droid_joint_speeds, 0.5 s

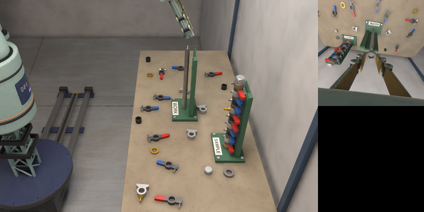R joints 0 28 109 1 18 -1, 876 0 427, 44 0 -90, 0 100 0, 40. Torso joints 159. Base. Camera 777 -1170 977, -1 78 -63, 100 1 -1

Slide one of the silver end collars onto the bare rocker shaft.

[0.00, 0.03, 0.02, 0.00, -0.05, 0.00, 0.82, 0.000, 0.000, 0.000, 0.000]
